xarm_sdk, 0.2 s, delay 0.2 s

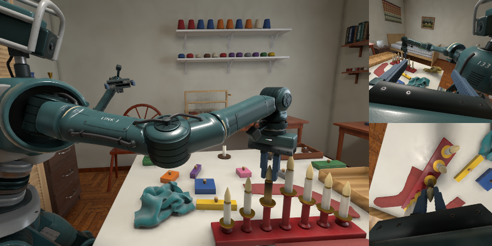R 482 -579 953, 0 0 -100, -11 99 0, 17. L 391 106 1208, -31 -95 -7, -94 32 -10, 110. Base. Camera -21 -784 1206, 66 72 -20, 73 -68 -3
right.set_servo_cartesian([481.8, -579.3, 952.9, 179.8, 0.0, -173.9])
right.set_gripper_position(132)
left.set_servo_cartesian([391.2, 105.7, 1208.4, -124.7, -83.0, -163.7])
left.set_gripper_position(850)
base.move(0.0, 0.0, 0.0)

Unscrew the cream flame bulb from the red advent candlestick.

right.set_servo_cartesian([481.7, -579.2, 952.0, 179.9, 0.0, -123.3])
right.set_gripper_position(110)
left.set_servo_cartesian([391.1, 105.4, 1208.3, -124.7, -83.0, -163.7])
